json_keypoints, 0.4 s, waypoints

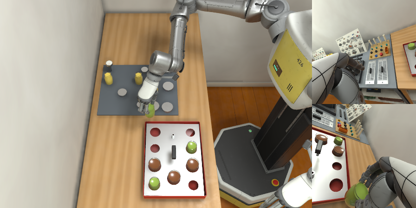R 668 -112 158, -1 0 -100, 76 65 0, 36, tips 14 23 134, 26 76 136, 7 75 135, -11 46 60. L 384 449 361, 0 0 -100, -95 -30 0, 104, tips 9 10 133, 25 -112 135, 6 -113 135, -11 -113 131. Base. Camera 809 595 1268, -13 -54 -83, -97 24 0
{"right": {"points": [668.3, -111.8, 278.4, 646.3, -130.0, 158.5, 689.0, -93.4, 158.3], "thumb": [14.0, 22.9, 134.1], "index": [26.3, 75.6, 135.6], "middle": [7.0, 75.0, 135.1], "ring": [-10.7, 46.2, 60.0]}, "left": {"points": [384.2, 449.2, 481.3, 324.9, 430.5, 361.5, 443.0, 467.3, 361.1], "thumb": [8.8, 9.9, 133.1], "index": [24.9, -112.5, 134.8], "middle": [6.5, -112.6, 135.3], "ring": [-11.4, -113.2, 131.3]}, "base": [0.0, 0.0, 0.000]}

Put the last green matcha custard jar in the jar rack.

{"right": {"points": [657.1, -44.9, 245.6, 641.5, -59.1, 125.6, 673.4, -31.2, 125.6], "thumb": [16.0, 44.9, 129.1], "index": [24.5, 63.8, 132.6], "middle": [6.7, 64.8, 131.4], "ring": [-10.6, 46.1, 60.2]}, "left": {"points": [384.2, 448.7, 481.9, 325.0, 430.1, 362.0, 443.1, 466.9, 361.8]}}
